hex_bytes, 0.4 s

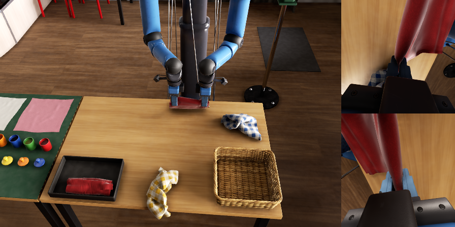R -13 1039 1095, 0 100 0, -11 0 -99, 21. L 135 1036 1075, 0 100 0, 10 0 100, 7. Base. Camera 1156, -2 72 70, 100 3 0

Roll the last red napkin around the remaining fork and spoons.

812A4D6667448017F4D837F35C067989E7F4805F03800800800
